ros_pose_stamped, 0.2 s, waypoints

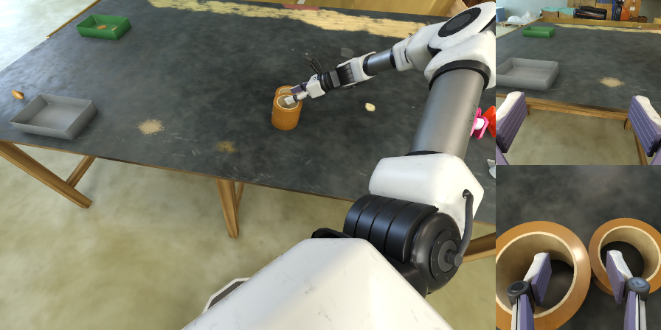R 595 -566 96, 65 38 -65, 50 -86 0, 56. L 578 324 250, 80 -59 -7, -60 -80 -1, 96. Camera 114 -41 637, 47 -31 -83, -56 -83 0
right_pose: {position: {x: 0.5947, y: -0.5657, z: 0.0958}, orientation: {x: -0.878, y: -0.238, z: -0.401, w: 0.107}}
right_gripper: {position: 0.0560}
left_pose: {position: {x: 0.5781, y: 0.3236, z: 0.2499}, orientation: {x: 0.694, y: -0.232, z: 0.648, w: 0.211}}
left_gripper: {position: 0.0960}

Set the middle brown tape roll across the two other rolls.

right_pose: {position: {x: 0.5949, y: -0.5661, z: 0.0961}, orientation: {x: -0.878, y: -0.238, z: -0.401, w: 0.107}}
right_gripper: {position: 0.0160}
left_pose: {position: {x: 0.5783, y: 0.3238, z: 0.2496}, orientation: {x: 0.694, y: -0.232, z: 0.648, w: 0.211}}
